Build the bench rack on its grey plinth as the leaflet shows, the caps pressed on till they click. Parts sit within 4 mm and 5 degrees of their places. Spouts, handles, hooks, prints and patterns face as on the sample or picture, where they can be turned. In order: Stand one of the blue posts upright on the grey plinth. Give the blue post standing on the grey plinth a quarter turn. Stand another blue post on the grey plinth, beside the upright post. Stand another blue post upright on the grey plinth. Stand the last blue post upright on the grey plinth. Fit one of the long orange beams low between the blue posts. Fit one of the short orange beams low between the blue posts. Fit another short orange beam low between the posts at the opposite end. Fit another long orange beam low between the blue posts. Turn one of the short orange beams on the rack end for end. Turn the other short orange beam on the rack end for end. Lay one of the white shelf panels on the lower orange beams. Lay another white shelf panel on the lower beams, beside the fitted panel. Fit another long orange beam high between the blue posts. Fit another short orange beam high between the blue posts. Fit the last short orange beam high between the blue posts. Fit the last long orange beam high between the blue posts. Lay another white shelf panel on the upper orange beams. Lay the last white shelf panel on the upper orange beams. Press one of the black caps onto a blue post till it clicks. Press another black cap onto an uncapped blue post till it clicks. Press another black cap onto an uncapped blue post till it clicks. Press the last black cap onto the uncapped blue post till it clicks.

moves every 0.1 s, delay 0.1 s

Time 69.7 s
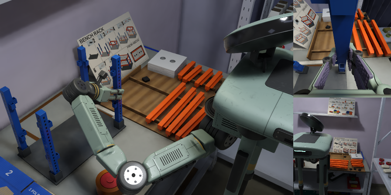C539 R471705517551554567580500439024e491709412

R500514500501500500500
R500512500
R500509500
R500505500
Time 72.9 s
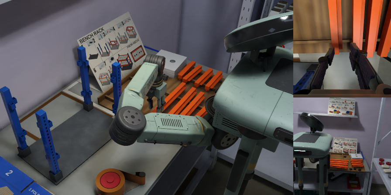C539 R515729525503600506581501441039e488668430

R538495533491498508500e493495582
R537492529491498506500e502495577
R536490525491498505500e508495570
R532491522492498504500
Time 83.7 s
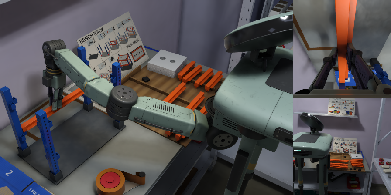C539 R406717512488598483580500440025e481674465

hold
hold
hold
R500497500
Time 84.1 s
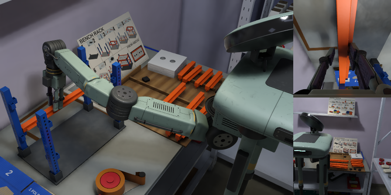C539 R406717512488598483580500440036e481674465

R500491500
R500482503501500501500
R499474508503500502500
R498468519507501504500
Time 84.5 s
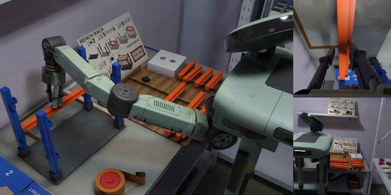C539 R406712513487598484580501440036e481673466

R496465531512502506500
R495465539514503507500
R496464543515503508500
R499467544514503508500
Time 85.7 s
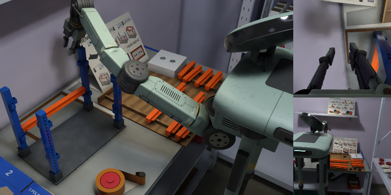C539 R418679565462590524569544442036e490660483

R542505536500501500500
R543508532499501499500
R546511529498500499500e503503515
R547513526497500498500e504504514
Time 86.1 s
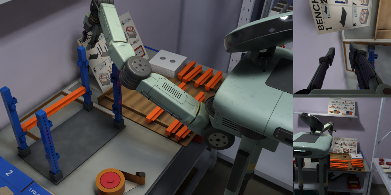C539 R434680579463590524568544441036e492659488

R547515523497500497500
R548515520497499497500
R550517518496499497500
R550518515496499497500
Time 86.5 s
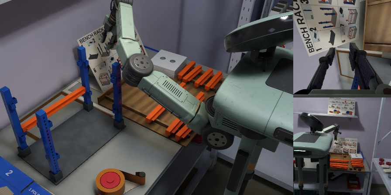C539 R458688590465592519570539440036e494660494

R550518513496499496500
R552518511495499496500
R551518509495499496500
R551518507495499496500
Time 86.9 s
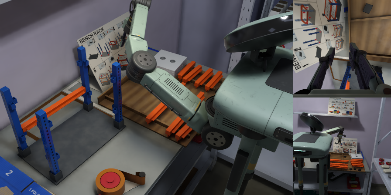C539 R480695596469595512573531439036e497661500

R551518505495499496500
R552518504494499496500
R552518503494498497500
R553517502494498497500
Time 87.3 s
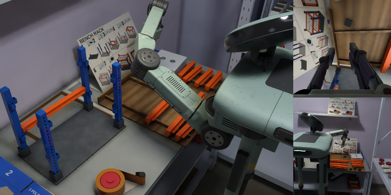C539 R502703598474597504575522438036e501663508

R552516500495498497500
R553516500495499496500
R551516500495499497500
R549515500495499497500
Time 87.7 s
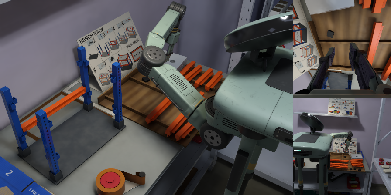C539 R525710598478598496578515439036e506665516

R549514500495498497500
R548513500496498498500
R548514500496499498500
R545514501496499498500
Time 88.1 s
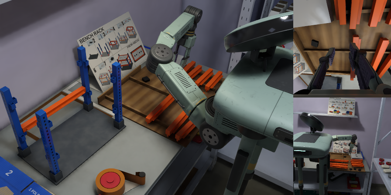C539 R546716598481598489579508440036e514668525

R546514501496499498500
R543512500497499498500
R540511500497499498500
R531509500497499498500
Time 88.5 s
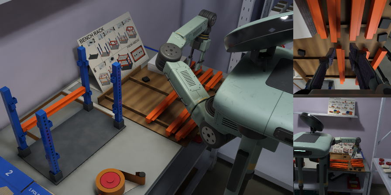C539 R565722599484597483581503441036e524671533

R521506500498499499500e514498506
R512503500e509493502
Re504495500
R501500500
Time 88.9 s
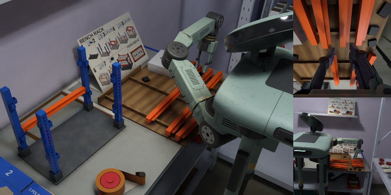C539 R574724599485597480581500442036e531671537

hold
R500500500
R500503500
R500508500
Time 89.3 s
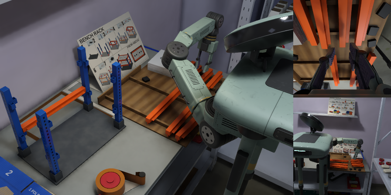C539 R574725599485597480581500442036e531671537

R500516500
R500525500
R500529500500499499500
R500527500
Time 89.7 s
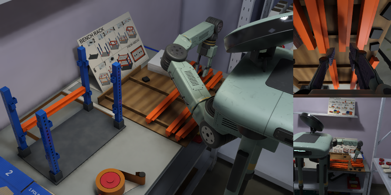C539 R574733599486597480581500442036e530674537

R500521500
R500516499
R500510500
hold
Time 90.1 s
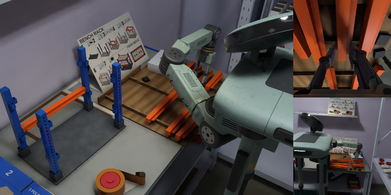C539 R574741598486597480582500442036e528679538

hold
R500500500500500500476
hold
hold
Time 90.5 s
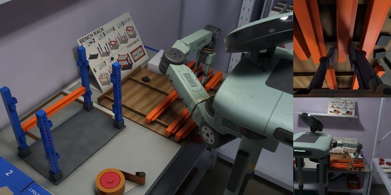C539 R574742598487597480582499442033e528679538

hold
hold
hold
hold
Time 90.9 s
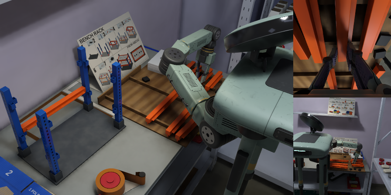C539 R574741599487597480582500442023e528679538

hold
hold
hold
R500500500
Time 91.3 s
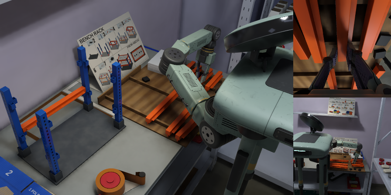C539 R574741599487597480582500442022e528679538

R500496500
R500490500
R500481500
R501476500
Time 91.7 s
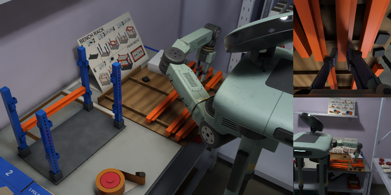C539 R573739598486597480582500442022e529678538

R501479500
R500484500
R500492500
hold
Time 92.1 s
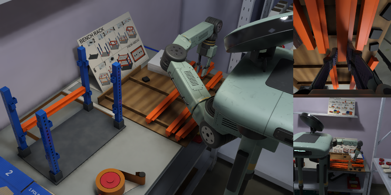C539 R574731599486597480582500442022e529674537

R500500500
hold
R499499499
R495497497500498500500
R490495494500496500500
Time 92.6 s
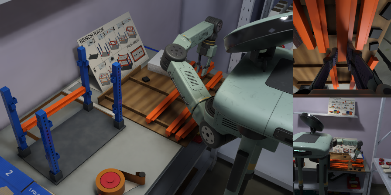C539 R574730598486597480582500442022e529674537

R482491489501493500500
R474487484501489500500
R465483479500486500500
R460482475500484500500
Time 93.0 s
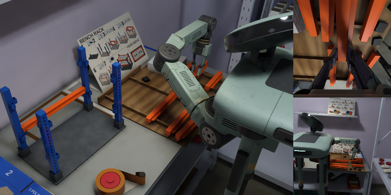C539 R566727594488597480587501451022e522671532

R457483474500483501500
R456484473500482501500
R455485473499482501500
R454486474499482501500
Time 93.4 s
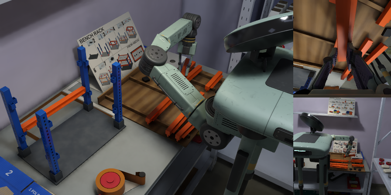C539 R548720583493597478597501474022e508665518

R454487474500482501500
R455489474500482500500
R455490473500482500500
R454491473500482500500
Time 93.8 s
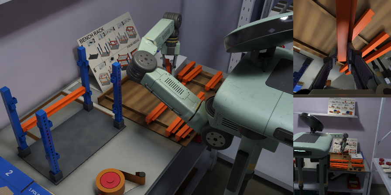C539 R526714570499597477600502504022e497662501

R454491473500482499500
R454492473501481499500
R454493473501482499500
R455495474501482499500
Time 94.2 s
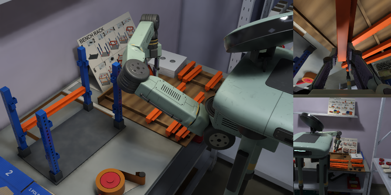C539 R507710558507598479595500532022e490660484

R454496473501481499500
R456498474501482499500
R455500474500483499500
R457501476499483499500
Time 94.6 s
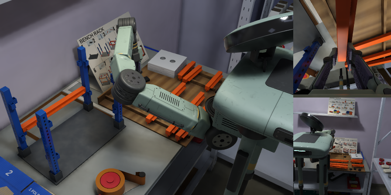C539 R487709546514598483583498556022e487660469

R463502479498485500500
R468502482499487500500
R477502487499491500500
R485501492499494500500
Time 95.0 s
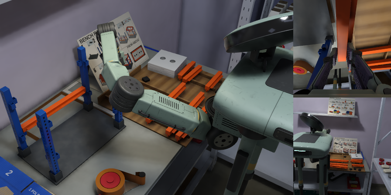C539 R472710537519597485569498573022e485662461

R493500497
R498500499500499501500
hold
hold
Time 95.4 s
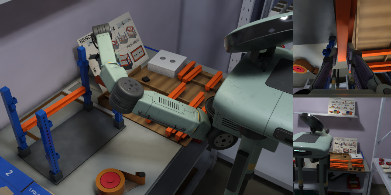C539 R469710536519597485566498575022e485662460

R497502497501501499500
R493503493502503499500
R490503489502504499500
R490501487501505499500
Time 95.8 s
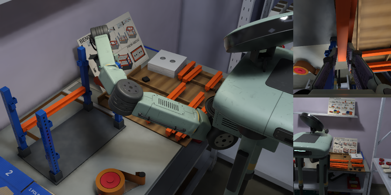C539 R467711534520597486568497574022e485663458

R492500488500505500500
R494500489
R496500491
R497499493500498500500
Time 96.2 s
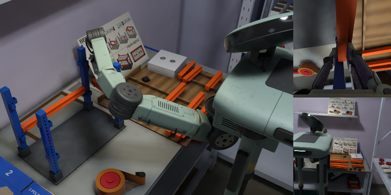C539 R464711529519597486571496570022e485664455

R498499495500495500500
R498500496500493500500
R498500497500493500500
R498501498500493500500
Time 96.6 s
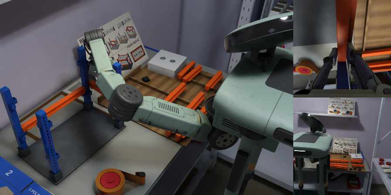C539 R463711527520597487566496575022e485664452

R498502499500494500500
R498504499500495500500
R499508500
R500511500
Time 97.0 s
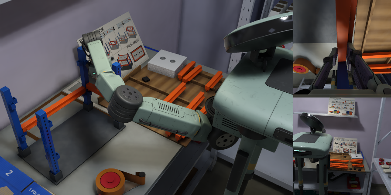C539 R462712526522597489560496580022e485664451

R500511500
R500509500
R500505500
hold
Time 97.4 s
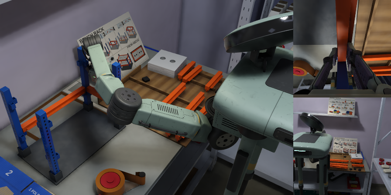C539 R462717526522597489560496580022e484666450

hold
R500501500500500500514
hold
hold
hold
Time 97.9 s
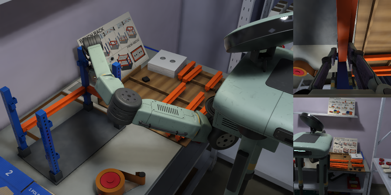C539 R462717526522597489559496580031e484666450

hold
R500500500
R500499500
R500494500
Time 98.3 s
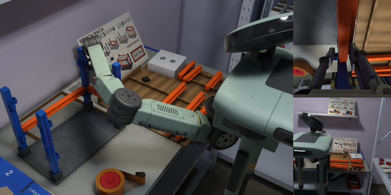C539 R462717526522597489560496580036e484666450

R501488501
R506485507
R511485514
R515490520
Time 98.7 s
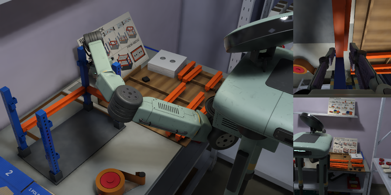C539 R464712528522597489560496580036e485664451

R519495524
R525497528501504501500
R531497529503510502492
R537497531504514503500
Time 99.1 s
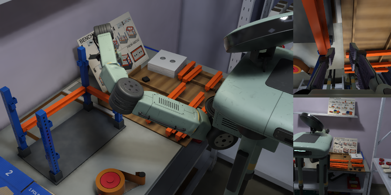C539 R473710539520597489563496577036e485662459

R541497534505517503500
R544498536504519504500
R544499536504519504500
R542499535504519503500
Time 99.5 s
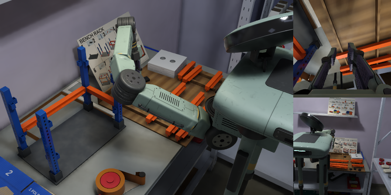C539 R491709554512599491581496558028e487660469

R542500535504519503500
R543502536504519503500
R542503536504519503500
R542504535504519503500
